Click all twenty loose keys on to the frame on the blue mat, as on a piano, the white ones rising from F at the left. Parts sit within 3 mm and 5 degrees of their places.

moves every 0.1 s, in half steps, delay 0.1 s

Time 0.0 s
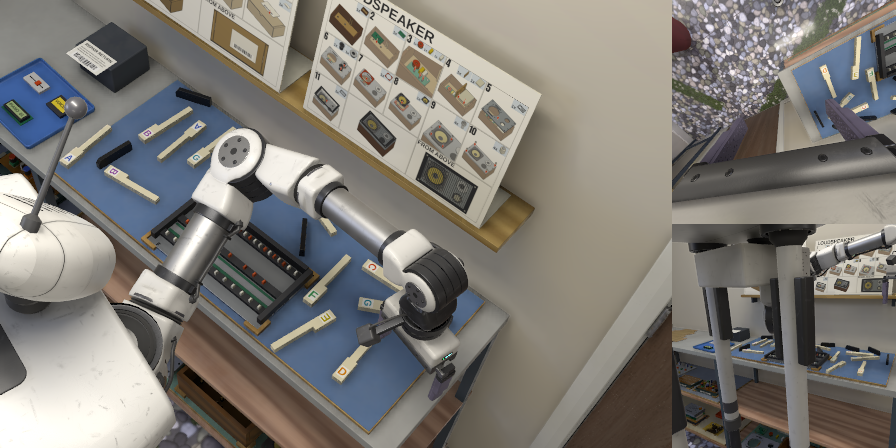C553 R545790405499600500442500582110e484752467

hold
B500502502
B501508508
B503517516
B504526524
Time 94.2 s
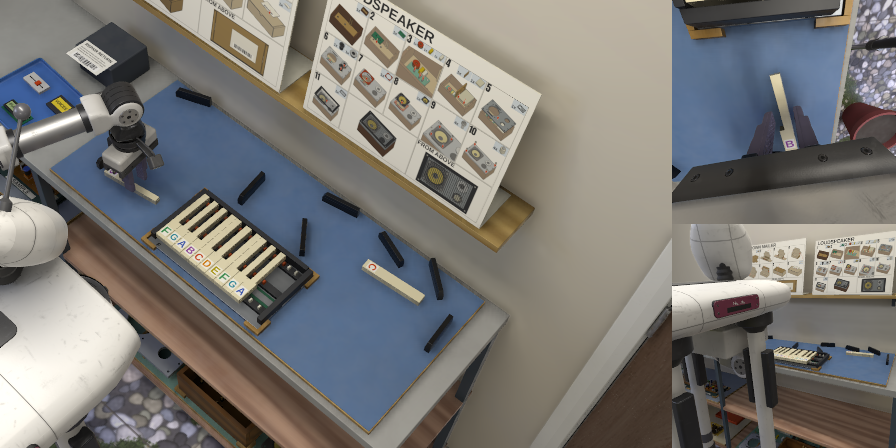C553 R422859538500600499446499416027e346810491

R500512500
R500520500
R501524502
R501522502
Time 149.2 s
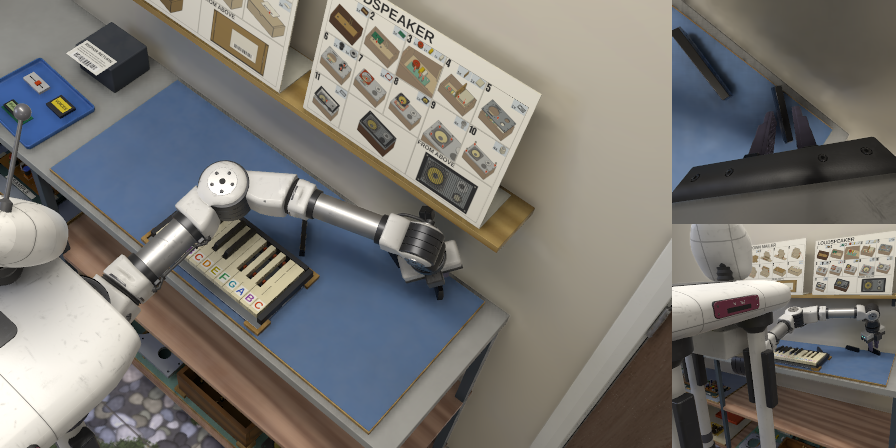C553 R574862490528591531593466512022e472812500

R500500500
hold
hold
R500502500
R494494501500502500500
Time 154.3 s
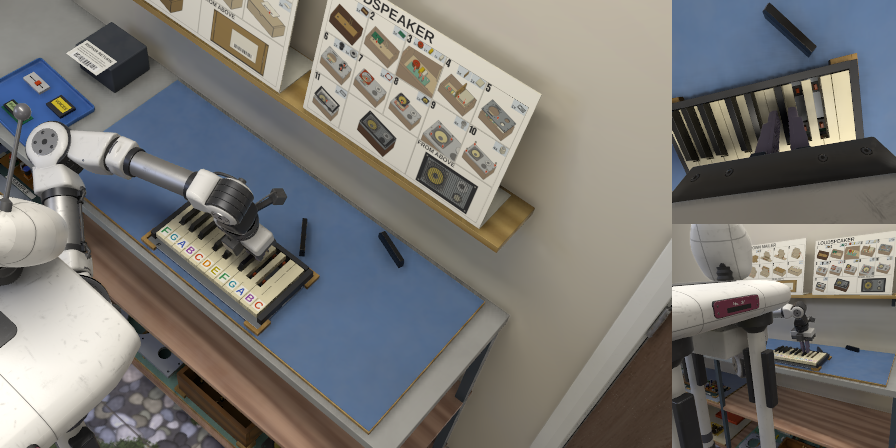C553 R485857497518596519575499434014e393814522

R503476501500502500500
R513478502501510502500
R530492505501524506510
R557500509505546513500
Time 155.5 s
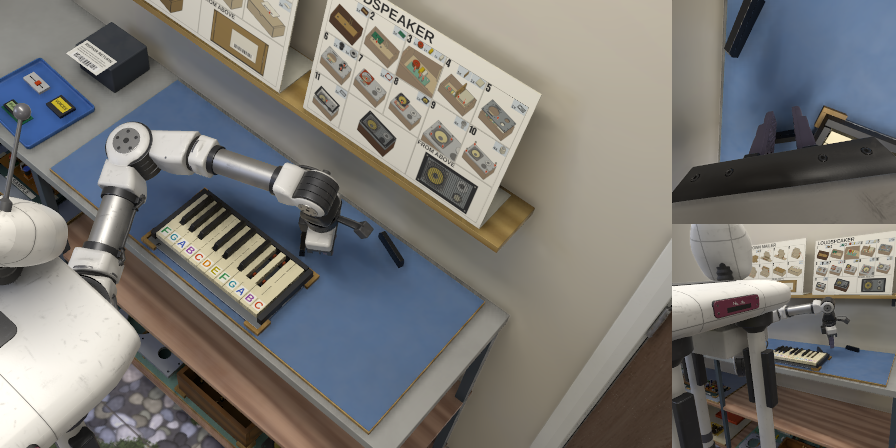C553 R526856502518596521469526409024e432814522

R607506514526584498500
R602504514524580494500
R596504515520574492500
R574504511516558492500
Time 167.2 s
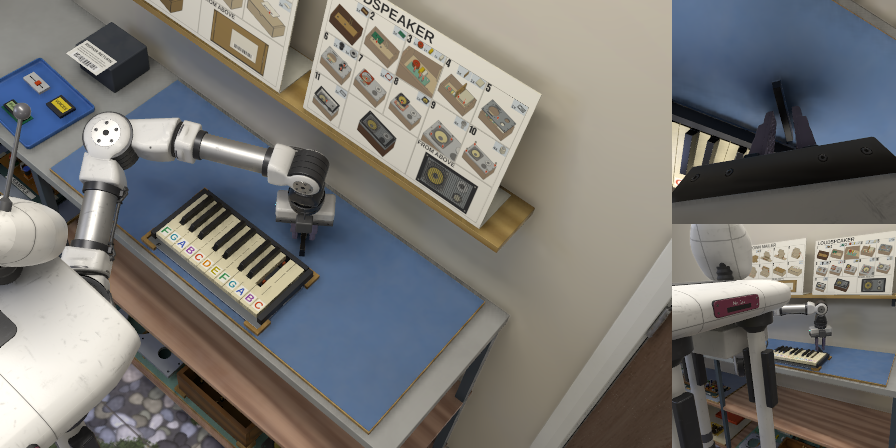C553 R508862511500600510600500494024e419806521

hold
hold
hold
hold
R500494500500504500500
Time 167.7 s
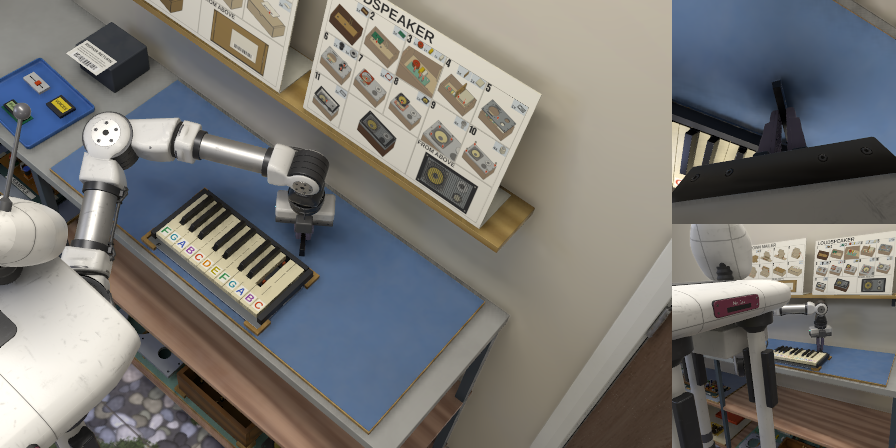C553 R508862511500600510600500494009e419806521

R499486498500510500500
R497470495500524500500
R494456489500544500500
R492452484500566500500
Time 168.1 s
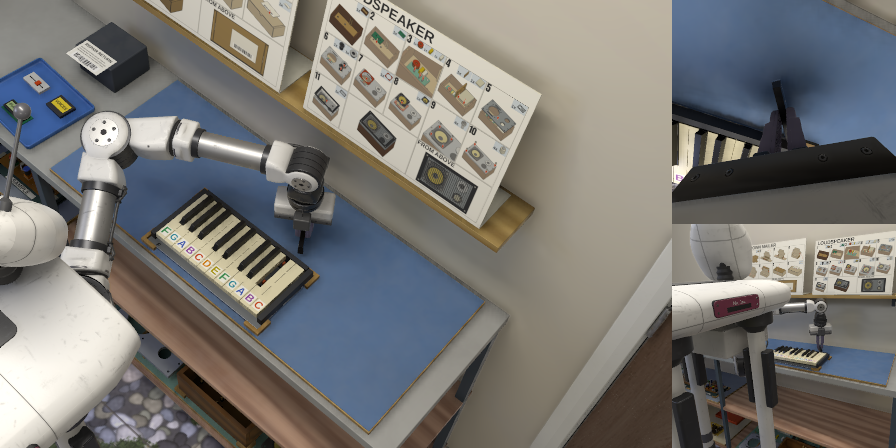C553 R507858511502600510598500483009e418805521

R488460481500584500500
R487472480500592500500e482526509
R487484480500596500500
R489494479500598500500
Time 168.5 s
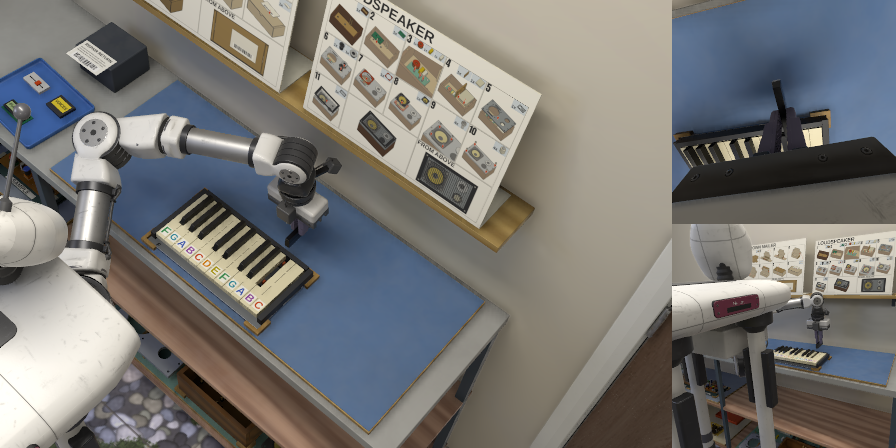C553 R505850506508599506567499426009e414809522

R488498477501600502500
R488500477498600501500
R486500478498600501500e492524506
R487500480500598500500e492508502
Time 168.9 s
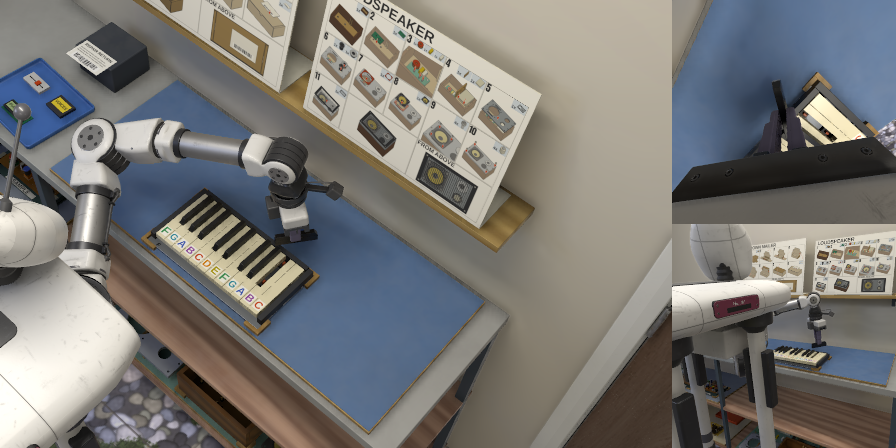C553 R503850502510599500513499401009e413814524

R486500478500598500500e496510502
R488500477500600500500e496502500
R488502477500600500500e500502500
R489498479500600500500e496486497
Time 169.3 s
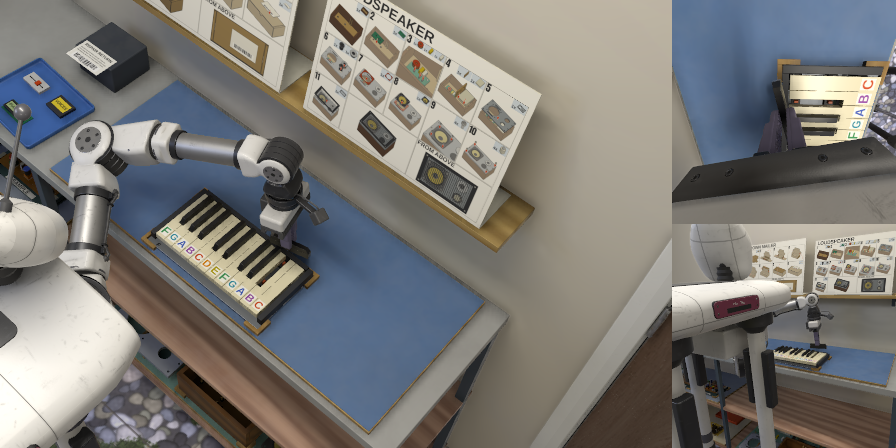C553 R500850498508599494447499415009e412816524

R488500477498600501500e506494499
R487500480500598500500e503486496
R486500478500598500500e508494498
R486500478500600500500e507484496
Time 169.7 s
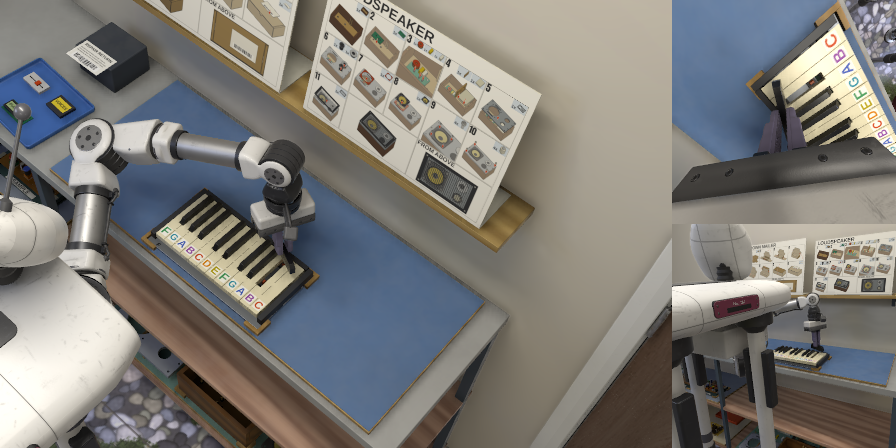C553 R497850493502599489403499476009e412813524

R488500477500600500500e512490498
R489504479500596500500e509482495
R490510480500592500500e510492497
R491514482500578500500e512504501
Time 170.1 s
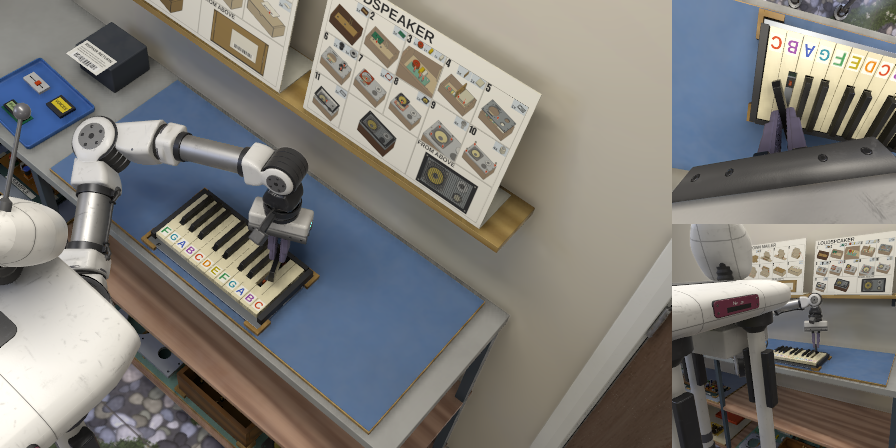C553 R495851489496599490406500534009e414811523

R493514486500558500500e508508503
R495510494500534500500e502496499
Re499494498
R500500500500504500500
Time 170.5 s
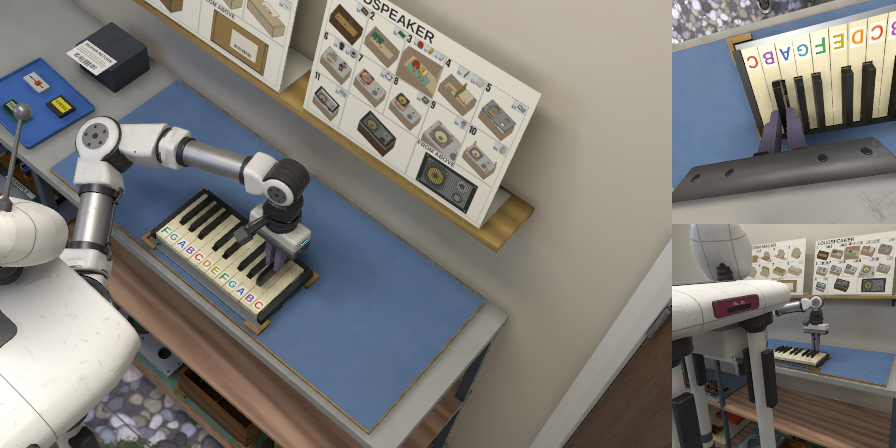C553 R494853487493599492424500565009e415811523

hold
hold
R501506506
R503512510497500499500
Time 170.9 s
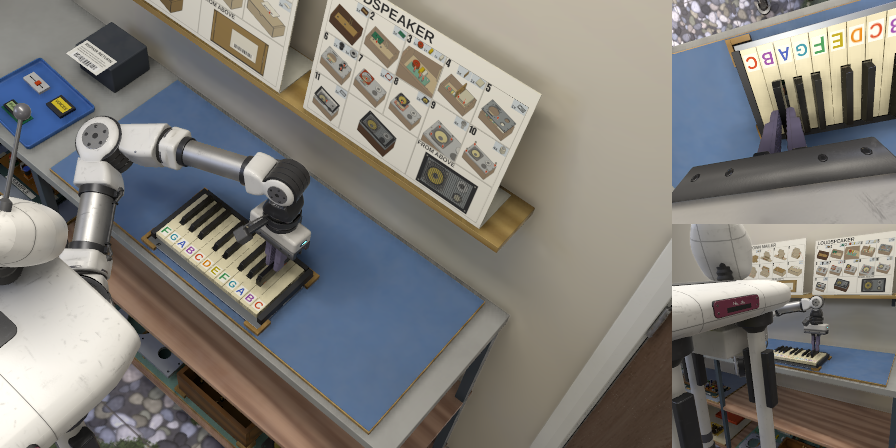C553 R494853487493599492424500565009e415811523

R503512510
R500508504
hold
R498502501
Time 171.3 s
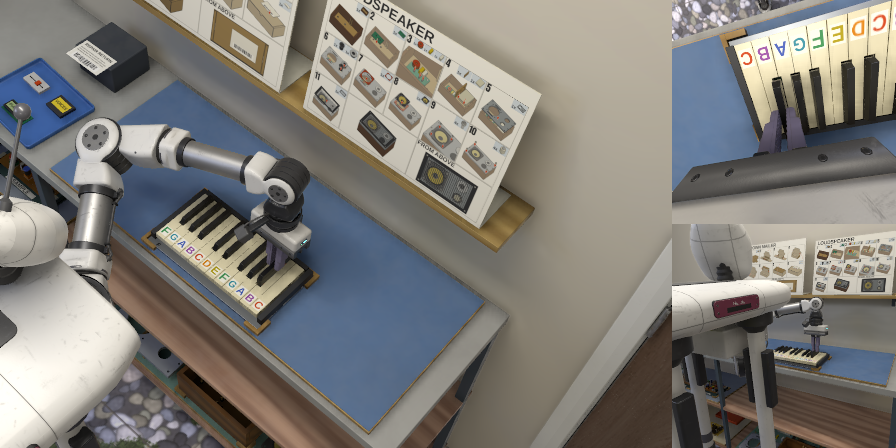C553 R494855489493599491424501565009e415813524

R500506500
R502514499
R501522497
R499526498
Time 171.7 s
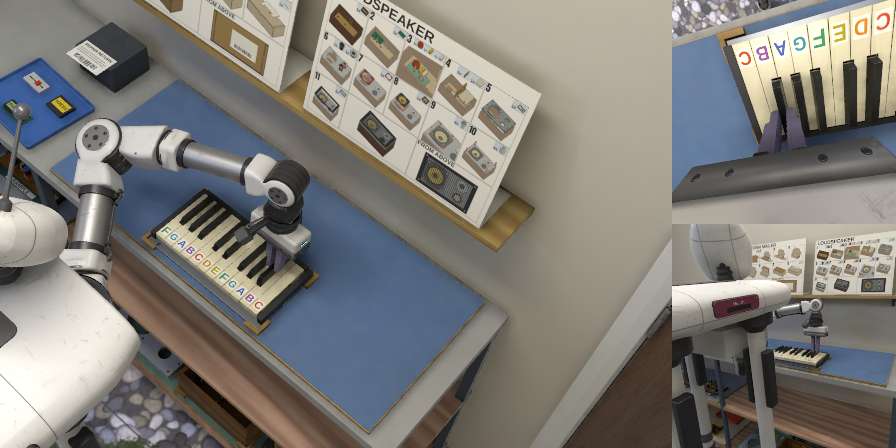C553 R494857489493599491424501565009e415814524

R500520500
hold
hold
R500508500500500500510
R500502500500500500505
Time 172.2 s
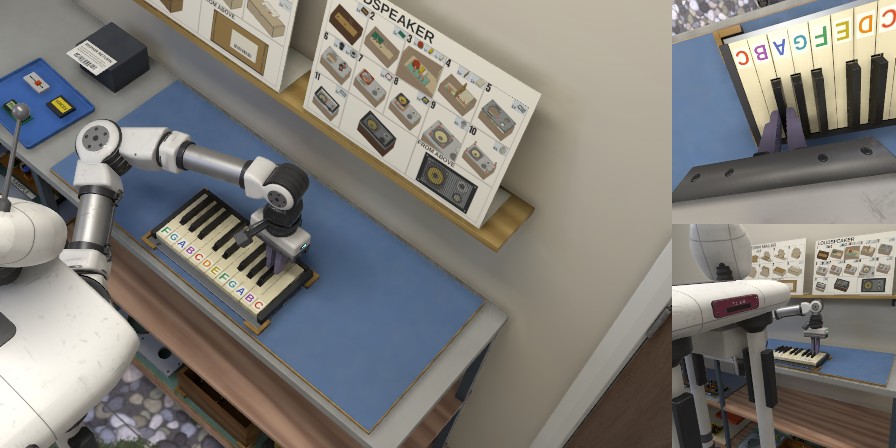C553 R494858489493599491424501566009e415815524

R500500500
hold
hold
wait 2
R500488500
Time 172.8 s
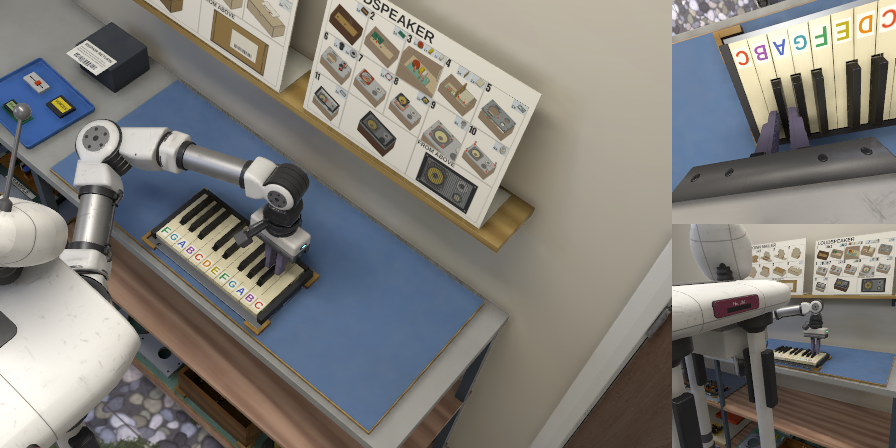C553 R494858488493599491424501566014e415814524

R500474500500500500540
R503468496500500500540
R505472488500500500540
R518474466504500498540
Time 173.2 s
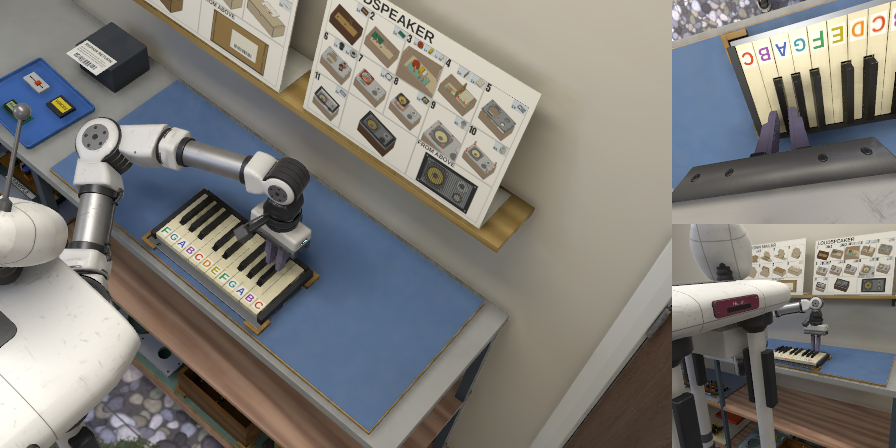C553 R494853488493599491424501565015e415813523

R532472440506500495540e544460484
R547476412510500493540e568454478
R553484402510500493540e578456473
R544494416508500494540
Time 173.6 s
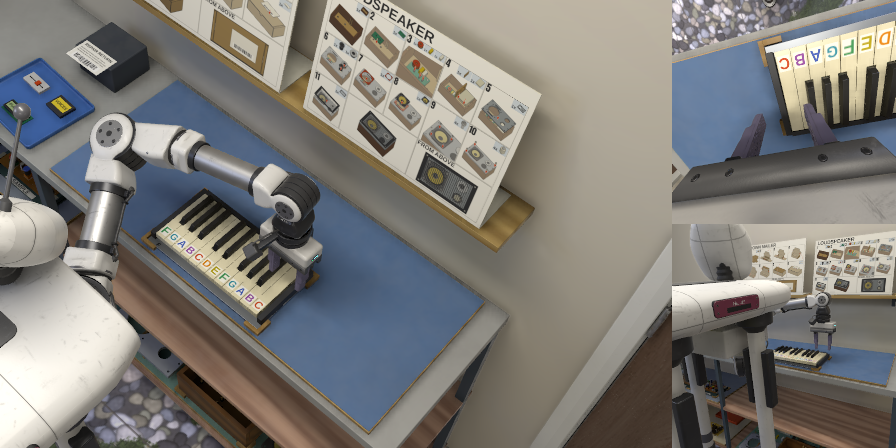C553 R501849475497600496424500565055e423806521

R531496443504500495540
R515498472503500496535
hold
hold
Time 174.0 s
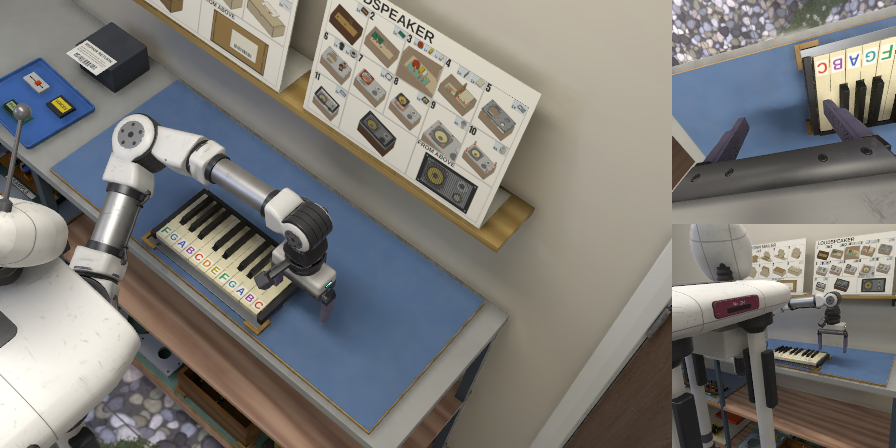C553 R507848465500600500424500565110e434801516

hold
hold
hold
hold
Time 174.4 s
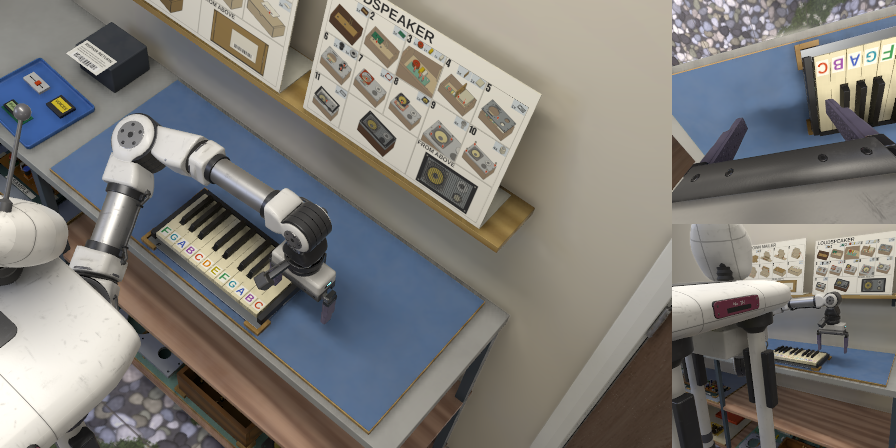C553 R507848465500600500424500565110e434801517

hold
hold
hold
hold
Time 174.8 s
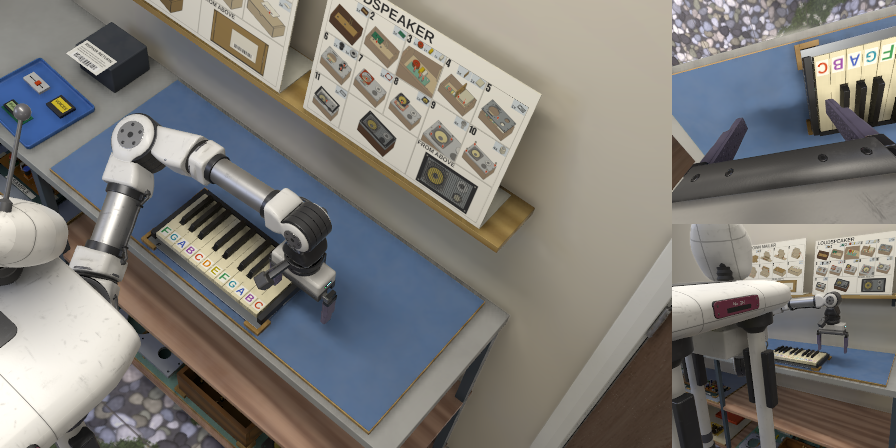C553 R507848465500600500424500565110e434801517

done
